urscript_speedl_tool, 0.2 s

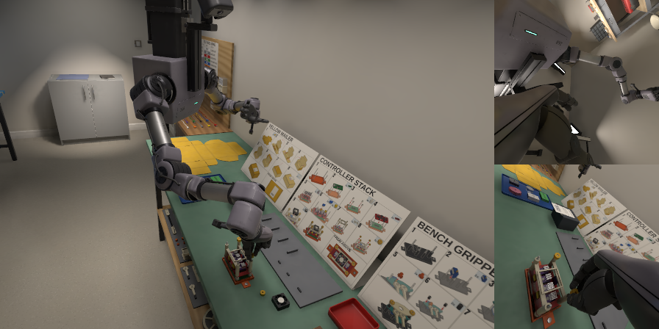R 57 626 663, 1 100 -2, 42 1 91, 7, tips 16 36 125, 21 58 125, 5 59 126, -12 42 56, -28 40 51. L 70 378 1257, 50 -18 -85, 83 39 40, 96, tips 15 12 123, 26 -105 124, 5 -106 125, -16 -106 122, -40 -102 103. Base. Camera 727, 3 44 90, 100 -7 0

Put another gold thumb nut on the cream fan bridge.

speedl(in_tool([-0.003, 0.002, 0.012, 0.00, 0.00, 0.00]), a=5) # right
rq_move(255) # right
set_thumb([0.000, 0.000, 0.000]) # right
set_index([0.000, 0.000, 0.000]) # right
set_middle([0.000, 0.000, 0.000]) # right
set_ring([0.000, 0.000, 0.000]) # right
set_little([0.000, 0.000, 0.000]) # right
speedl(in_tool([0.000, 0.000, 0.000, 0.00, 0.00, 0.00]), a=5) # left
rq_move(0) # left
set_thumb([0.000, 0.000, 0.000]) # left
set_index([0.000, 0.000, 0.000]) # left
set_middle([0.000, 0.000, 0.000]) # left
set_ring([0.000, 0.000, 0.000]) # left
set_little([0.000, 0.000, 0.000]) # left
set_base([0.000, 0.000, 0.00])
